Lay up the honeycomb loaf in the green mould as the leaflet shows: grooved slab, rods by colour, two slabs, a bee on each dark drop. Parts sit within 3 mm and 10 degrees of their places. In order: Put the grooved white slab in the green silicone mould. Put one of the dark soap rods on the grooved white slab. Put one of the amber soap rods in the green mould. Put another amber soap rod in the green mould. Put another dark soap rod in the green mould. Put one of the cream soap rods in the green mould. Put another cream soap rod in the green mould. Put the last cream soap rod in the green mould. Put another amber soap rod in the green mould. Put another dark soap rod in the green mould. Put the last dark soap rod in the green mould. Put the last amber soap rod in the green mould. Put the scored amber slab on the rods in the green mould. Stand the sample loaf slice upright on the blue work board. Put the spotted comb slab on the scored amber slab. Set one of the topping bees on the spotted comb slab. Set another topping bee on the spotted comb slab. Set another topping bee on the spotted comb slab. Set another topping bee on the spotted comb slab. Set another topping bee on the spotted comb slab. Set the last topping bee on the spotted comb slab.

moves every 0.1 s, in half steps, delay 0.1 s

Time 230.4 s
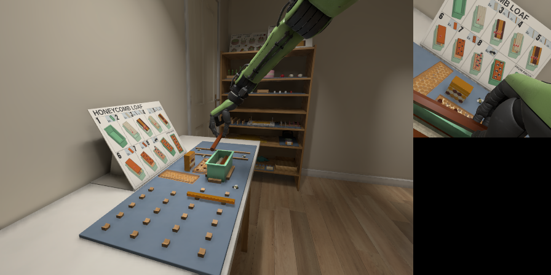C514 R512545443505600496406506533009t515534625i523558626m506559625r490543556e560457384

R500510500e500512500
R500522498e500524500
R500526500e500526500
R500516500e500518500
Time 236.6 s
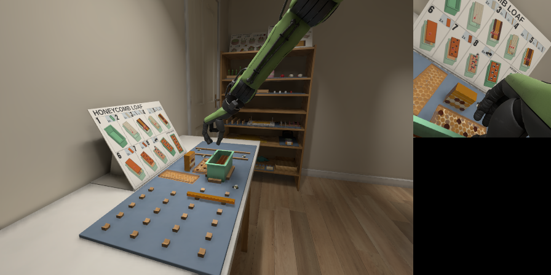C514 R503551431499599512417493556020t515529625i524564625m507564625r490540566e563450384

R463506441507544521500
R474502436505544523500
R484502432503546525500
R495502429501546522500
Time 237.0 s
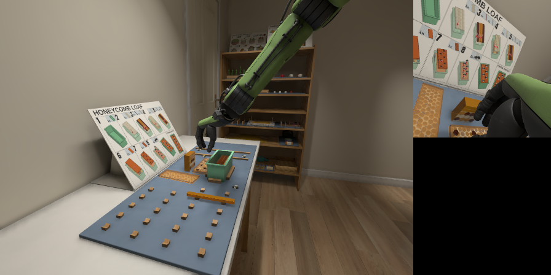C514 R497552420489598517438480576020t515529625i524564625m507564625r490540566e564453384

R509508425498548520500
R520512422494548519500
R528518419490548517500
R532522417488548515500
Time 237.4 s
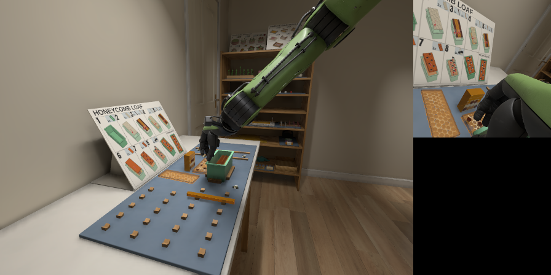C514 R499554403480596519472476593020t515529625i524564625m507564625r490540566e571465380

R539526416487550510500
R541528416487550508500
R540528420487546506500
R535528428488540502500
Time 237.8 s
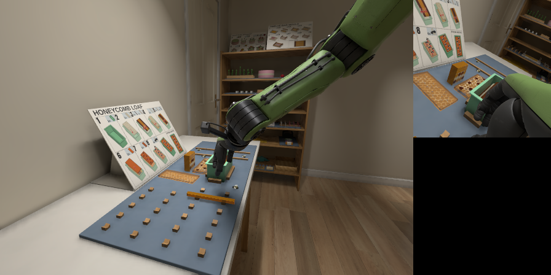C514 R507559386479596517509484598020t515529625i524564625m507564625r490540566e578481372

R530522439490532501500
R520516454492524499500
R511508475496514500500
hold
